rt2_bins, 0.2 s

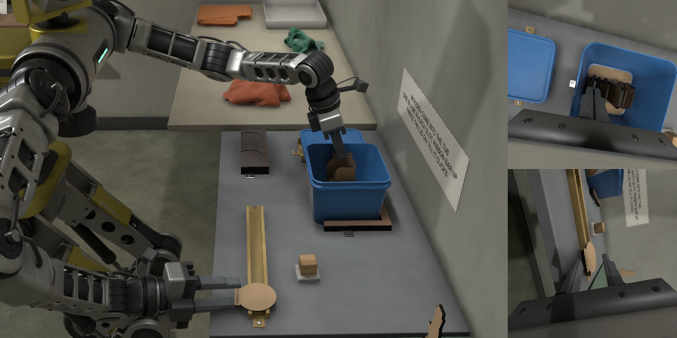R 357 -312 32, 94 27 -22, 21 6 98, 37. L 600 40 111, 34 0 -94, 0 -100 0, 1. Base. Camera 382 -999 716, 2 85 -53, 100 -2 0

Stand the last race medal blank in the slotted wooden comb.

0 133 130 128 128 128 128 170 128 128 116 128 128 128 255 128 128 128
